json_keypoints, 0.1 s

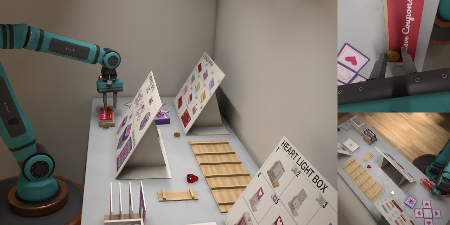R 412 47 49, 1 0 -100, -100 3 -1, 33. Base. Camera -43 -1736 727, 36 86 -36, 93 -37 3
{"arm": {"points": [411.2, 47.8, 169.2, 438.2, 46.5, 49.3, 385.5, 48.0, 49.0]}, "base": [0.0, 0.0, 0.000]}

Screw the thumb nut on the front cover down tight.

{"arm": {"points": [410.9, 47.2, 169.1, 433.2, 62.2, 49.3, 390.0, 32.1, 49.0]}, "base": [0.0, 0.2, 0.000]}
